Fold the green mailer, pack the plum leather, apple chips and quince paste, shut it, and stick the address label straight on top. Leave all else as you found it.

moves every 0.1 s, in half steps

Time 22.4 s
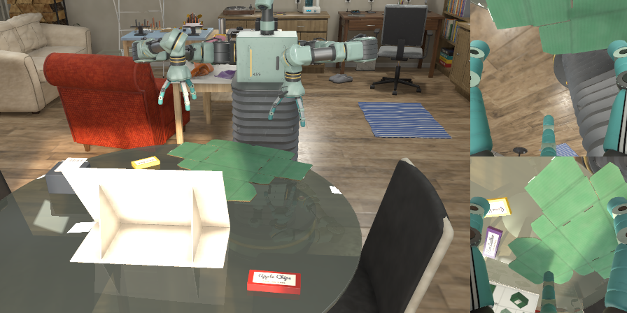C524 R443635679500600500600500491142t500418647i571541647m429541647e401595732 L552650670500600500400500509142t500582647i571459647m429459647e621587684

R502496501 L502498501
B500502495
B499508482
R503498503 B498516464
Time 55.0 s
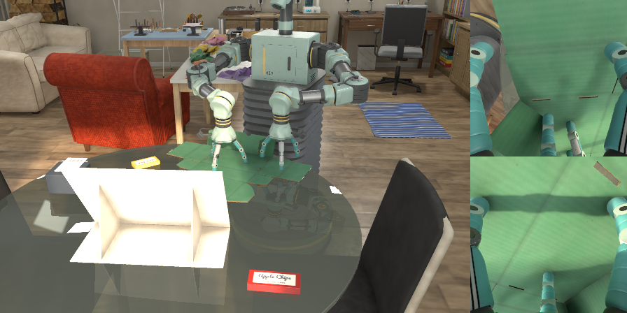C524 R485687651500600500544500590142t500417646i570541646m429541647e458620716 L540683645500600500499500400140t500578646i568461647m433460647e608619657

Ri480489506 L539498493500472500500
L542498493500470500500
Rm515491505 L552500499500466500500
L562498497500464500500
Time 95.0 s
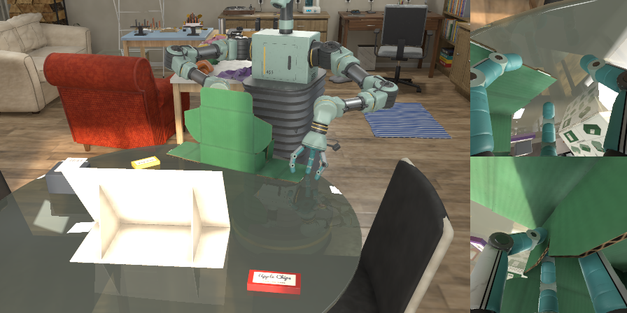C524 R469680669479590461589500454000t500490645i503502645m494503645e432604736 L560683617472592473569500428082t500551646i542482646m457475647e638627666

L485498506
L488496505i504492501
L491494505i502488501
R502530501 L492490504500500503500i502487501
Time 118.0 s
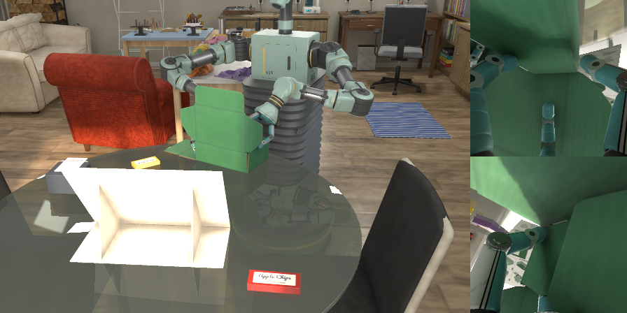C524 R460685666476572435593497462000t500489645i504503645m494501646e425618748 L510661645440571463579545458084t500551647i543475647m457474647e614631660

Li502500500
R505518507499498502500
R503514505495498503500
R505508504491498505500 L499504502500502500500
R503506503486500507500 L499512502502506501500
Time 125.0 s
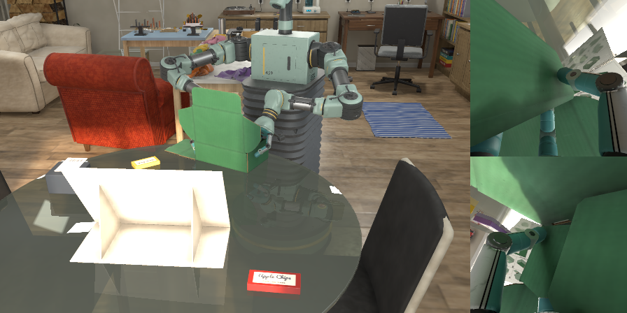C524 R460685667475571434593498463000t500489645i504503645m494501646e425618748 L512676643457571444579500439013t500521644i505490641m492493640e606635660

L497518500504500498500t500509501i515495503m490495503
L496522499t500511502i520493505m487494504
L496522499504500495500t500509502i523492506m487494505
L496522499t500502502i521495505m490496504
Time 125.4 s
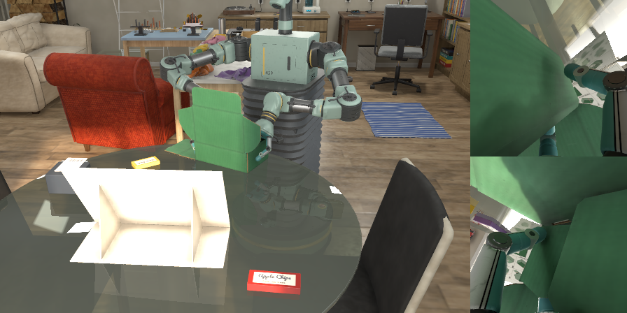C524 R460685667475571434593498463000t500489645i504503645m494501646e425618748 L511679643458572445580500439038t500531646i520482644m481487644e605636661

L496520499504500495500i517498504
L497520500i512502502
Li508504501
Lt500496500i506502500m503502500
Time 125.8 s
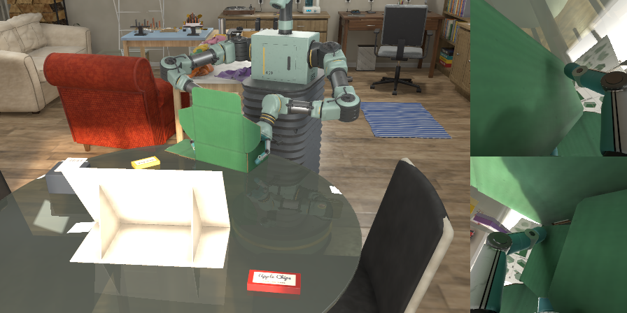C524 R460685667475571434593498463000t500489645i504503645m494501646e425618748 L511682643459574447579500439049t500530647i532480647m475485646e604637661

Lt500495500i502502500
L500508500500498500500t500495500i501502500m504503500
Lt500495500i501502500m504502500
Lt500497500m504502500
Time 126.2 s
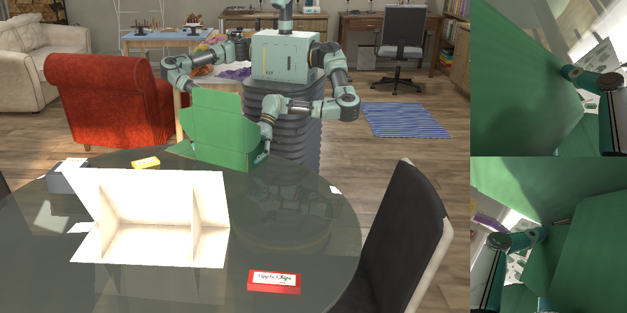C524 R460685667475571434593498463000t500489645i504503645m494501646e425618748 L511682643460575448579500439042t500526647i531480647m479488646e604637661

Lt500500499m504502500
Lt500501499m504502500
Lm504503500
Lm504503500
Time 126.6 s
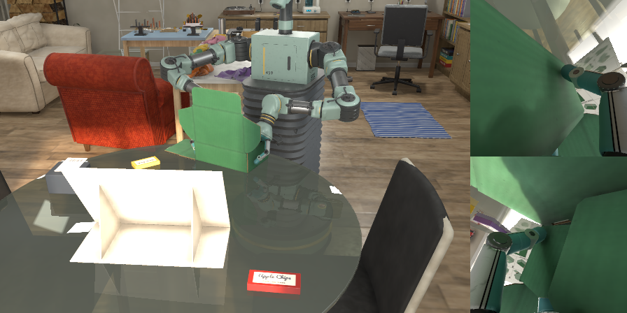C524 R460685667475571434593498463000t500489645i504503645m494501646e425618748 L511682643460575448580500439039t500526646i531480647m483490646e603637661

Lm504503500
Lm504503500
Lt500491497i488509496m512507494
Lt500481492i475517489m523513484
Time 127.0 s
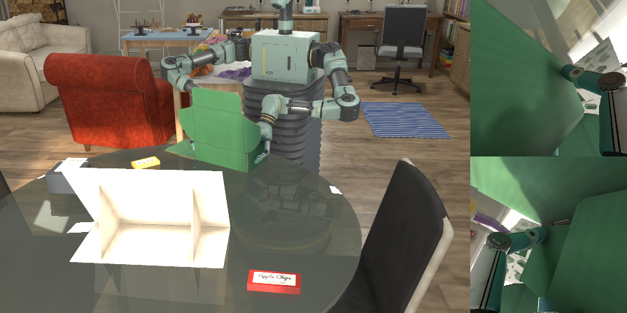C524 R460685667475571434593498463000t500489645i504503645m494501646e425618748 L511682643460575448579500439035t500525646i530481647m487492647e603637661

Lt500473486i466521481m530518474
Lt500475486i477514487m524516479
Lt500473485i491507496m517518484
Lt500476488i487508493m519515483
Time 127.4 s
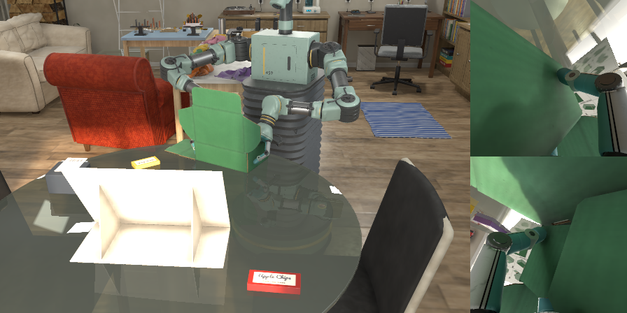C524 R460685667475571434593498463000t500489645i504503645m494501646e425618748 L511683642460575447580500440008t500519643i510494638m499496640e604637661

Lt500477489
Lt500478489i486508491m519514482
hold
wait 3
L498502506
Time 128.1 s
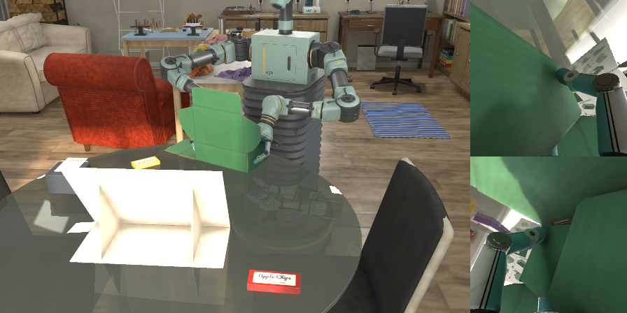C524 R460685667475571434593498463000t500489645i504503645m494501646e425618748 L512683642461574446580499440006t500518644i510494639m499496641e604637661

L499502504
hold
L499500504
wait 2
L499508504499502502500t500483491i491505495m515512487
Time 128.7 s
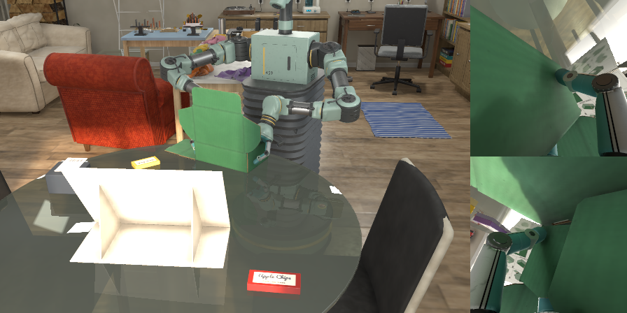C524 R460685667475571434593498463000t500489645i504503645m494501646e425618748 L512683642460574446580499440006t500517644i510494639m499496641e604637661

L501516506497502503500t500486494i495503498m511510491
L502524504496504505500t500489495i498501499m509509493
L502532504t500491496i499501500m507508494
L503540503497504503500i501500500m506507495
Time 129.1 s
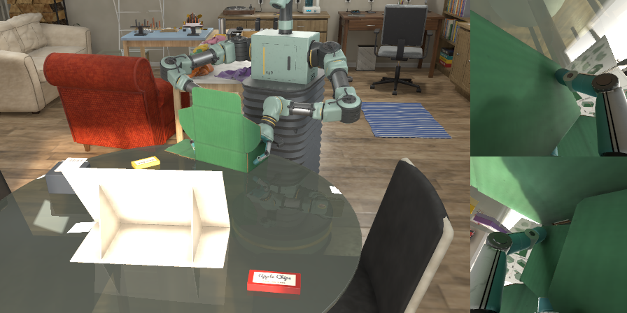C524 R460685667475571434593498463000t500489645i504503645m494501646e425618748 L512683642459573445580499440006t500517644i511494640m499496641e605638662

L503546503496504505500t500492497i501499501m505506496
L503546503t500493497i501499501m504505497
Li501499501m503504497
Lt500494498m503504498
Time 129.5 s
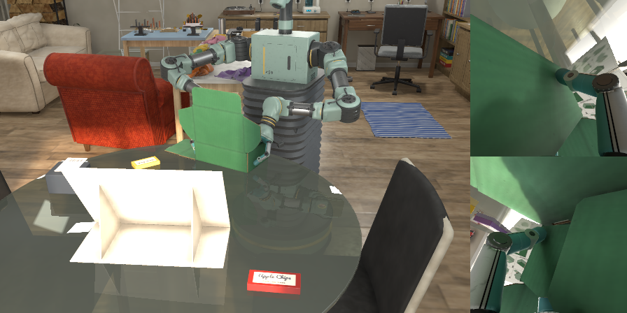C524 R460685667475571434593498463000t500489645i504503645m494501646e425618748 L512684642460574446580498439008t500518644i513493641m499497641e604638662

hold
Li501499501
Lt500491497i499500500m505505497
Lt500495499m502503499
L503542500491504511500t500500499i500500499m499500500
